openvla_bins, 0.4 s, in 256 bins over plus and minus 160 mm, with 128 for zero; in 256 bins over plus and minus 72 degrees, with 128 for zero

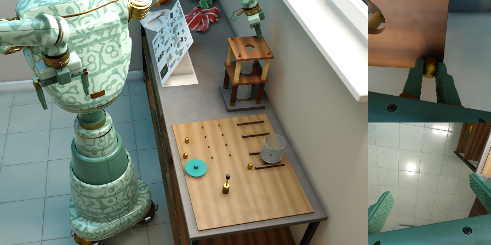R -330 -71 1107, -3 72 69, 85 -35 40, 110. L 347 -406 1833, 37 68 63, 7 -70 71, 19. Base. Camera 1314, 3 -71 -70

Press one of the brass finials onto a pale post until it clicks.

128 128 128 128 128 128 255 129 125 125 128 128 128 20 128 128 128
